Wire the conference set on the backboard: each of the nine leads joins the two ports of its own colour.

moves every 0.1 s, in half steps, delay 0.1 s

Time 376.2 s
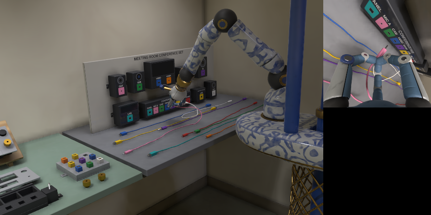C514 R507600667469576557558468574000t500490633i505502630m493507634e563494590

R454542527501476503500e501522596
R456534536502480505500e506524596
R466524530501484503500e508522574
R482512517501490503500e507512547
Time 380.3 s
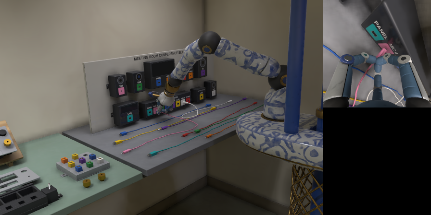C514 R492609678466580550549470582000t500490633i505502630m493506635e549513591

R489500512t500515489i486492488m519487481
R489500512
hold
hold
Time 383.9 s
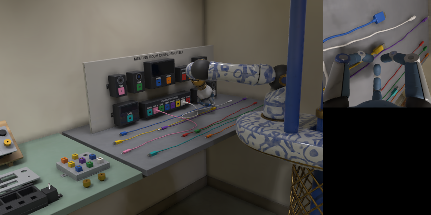C514 R567611706539582542591471471019t500483632i515509632m485509632e541543600

hold
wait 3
R503502504500502500500
R503506506500504500500
R504508509500504500500
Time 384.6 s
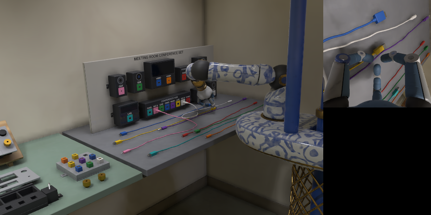C514 R568612707540582541591471471019t500483632i515509632m485509632e541544601

R503506506500504500500
R505506507500504500500
R505508507500504500500
R505508507500504500500
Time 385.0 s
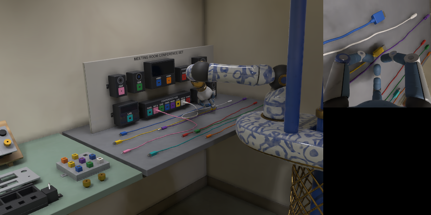C514 R569613708541582540590471468019t500483632i515509632m485509632e542545604

R503508506
R503508506502502501500
R503510506
R504510505500502500500
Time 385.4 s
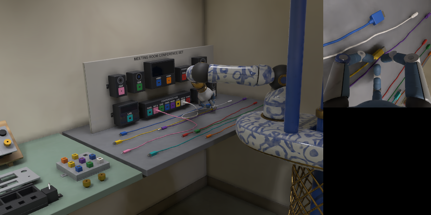C514 R569615710542582540589471466019t500483632i515509632m485509632e542547605

R504510505
R503510504
R502510501
R500510500
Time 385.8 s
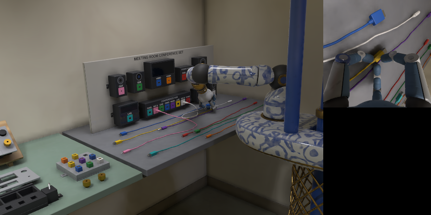C514 R570617710542582539589471465019t500483632i515509632m485509632e542548606

R502510501
R502512501
R500500500
Rt500499501m499499501
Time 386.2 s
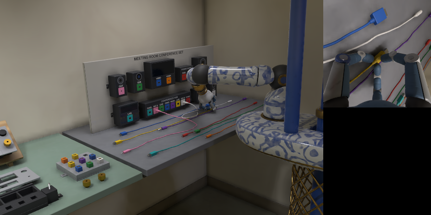C514 R570618710542582540589471465018t500483632i515509632m486509632e542549606

hold
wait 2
Rm498499501
Rt500502500i498499500m501498501
R502502501t500505500i496498500m504497500
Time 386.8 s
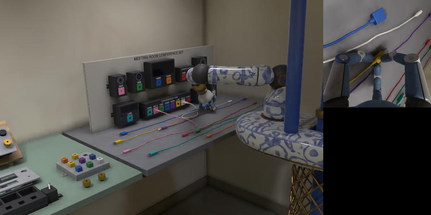C514 R570618710542582539589471465019t500483633i515509632m486509632e542549606

R502504501
R502506501t500505500i496498500m504497500
R500508500t500504500i496497500m504497500
Rt500500499i500499500m500499500
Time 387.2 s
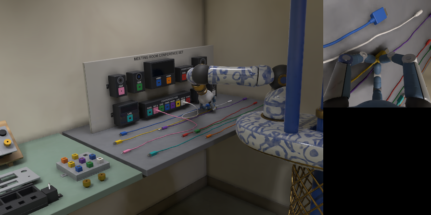C514 R570619710542582540589471465010t500488633i512507633m489507633e542549606

Rt500504497i494496496m505496496
Rm505496496
hold
R502506501i495497498
hold
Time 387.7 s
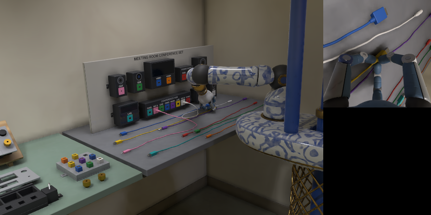C514 R570619710542582540589471465008t500488632i510505630m490507632e542549606

R502500501
R500492500
R497484496
R493476492t500504498i497499499
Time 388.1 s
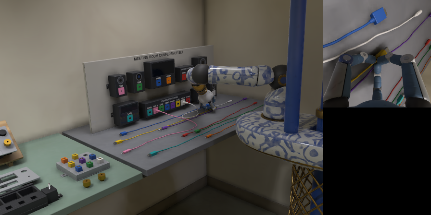C514 R570617710542582539589471465004t500489632i507504630m492506632e542548606

R491472491t500504498i497499499m504496497
R490472493t500505497m505495496
R492476494i497498498m506495495
R494482494t500506497i496498498m507494495
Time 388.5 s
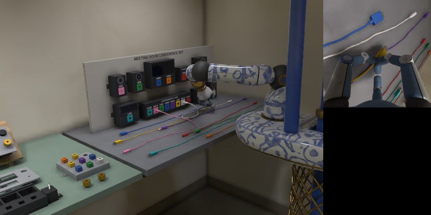C514 R568612708542582539589471465002t500490632i506503629m492506632e542545604

R497490496t500506496i496497497m508494494
Rt500507496i495497497m509493494
Rt500508495i494496496m510493492
Ri493496496
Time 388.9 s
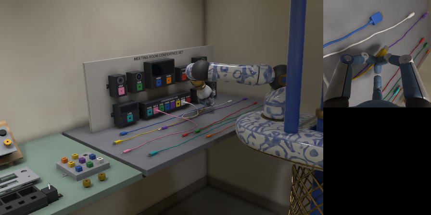C514 R568611708542582539589471465002t500490632i505503629m492506633e542544603

Rt500509494i492496495m511492491
R498498499i492495494m512491490
R496482495502494501500
R491462491503484499500
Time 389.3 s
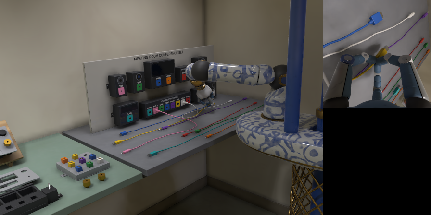C514 R567610708541582540590471467001t500490633i505503629m492506633e541543602

R483450484503474499500t500510493i492495494
R475448482504466497500
R469454481504462497500e502452449
R468464483504462497500
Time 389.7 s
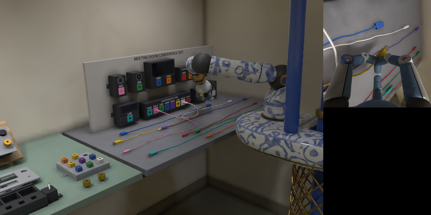C514 R562600704532580550595471487001t500491633i505503629m492506633e542533593

R467476485503462499500
R466482487503462499500
R469488486503462499500t500511492i491495493m514491488
R469492486504462500500t500512491i489494491m515490486
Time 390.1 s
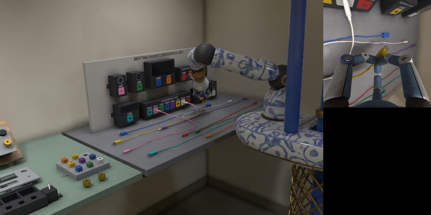C514 R555596702517579559595470513001t500491633i505503629m492506633e545521587

R471496487504462500500t500511492i491494493m514490488
R470500489504462500500t500512491i489493491m515489486
R472506489503462499500t500513490i488493490m516488485
R473510490502462501500t500514490i487492489m517488484
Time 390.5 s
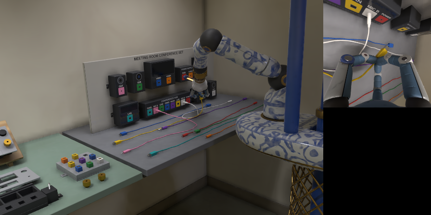C514 R548596699500577564588469537001t500491633i505503629m492507633e553506590

R476514490502462501500
R476514490502464501500
R472510494504464502500
R466512500503462504500
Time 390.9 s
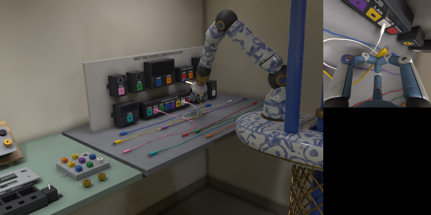C514 R543599697484575564575467557001t500491633i505503630m492507633e575489611

R462520507503460504500
R461530513501458503500
R462534521501462503500
R467534528500468504500
